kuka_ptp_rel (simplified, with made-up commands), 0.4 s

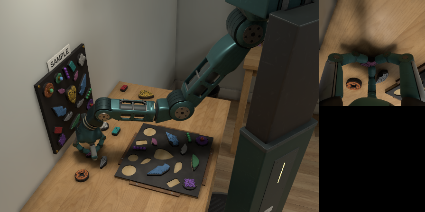R joints -65 29 71 -12 -62 -161, 319 472 3, 0 0 -100, -66 -75 0, 21, tips 0 -19 136, 15 9 136, -17 10 136. Torso joints 670. Base. Camera -556 720 906, 67 -42 -61, -54 -84 0

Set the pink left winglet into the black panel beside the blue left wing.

PTP_REL {A1 -0.08, A2 -0.42, A3 5.24, A4 0.42, A5 -4.74, A6 -1.01}
GRIP(5.5)
SET_index({index_x 0.4, index_y 0.7, index_z 1.2})
